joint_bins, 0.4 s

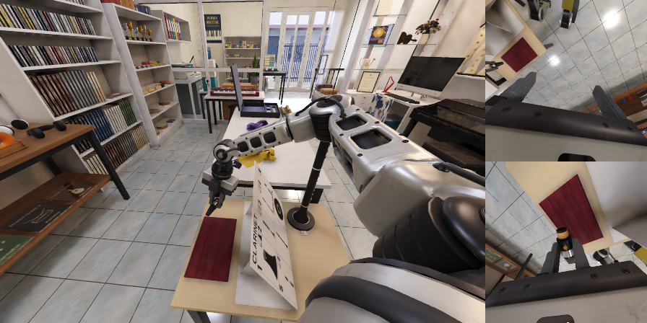R joints 96 46 -121 90 -74 53 96, 486 -217 204, 4 24 -97, -87 -47 -16, 24. L joints 127 46 -90 111 125 -105 70, 335 170 529, 0 0 -100, 0 100 0, 110. Torso joints 385. Base. Camera 111 -53 656, 66 -50 -57, -60 -80 0

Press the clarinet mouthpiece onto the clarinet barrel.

160 192 141 187 136 130 161 2 128 128 128 128 128 128 128 255 128 128 128 128
